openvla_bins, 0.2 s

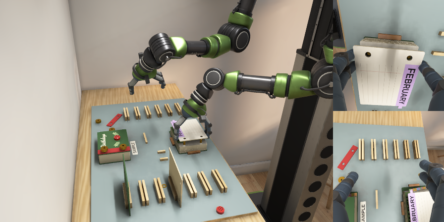R -78 -94 1135, 2 43 90, 96 -27 11, 108, tips 0 -63 146, 12 61 147, -12 63 147. L 96 91 1073, -3 87 49, -97 9 -21, 104, tips 0 61 146, 12 -60 147, -12 -61 147. Base. Camera 1484, 1 -88 -48

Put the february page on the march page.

128 128 128 128 128 128 242 128 128 128 128 128 128 128 130 128 128 134 131 128 128 128 181 128 128 128 128 128 128 128 128 128 128 128 128
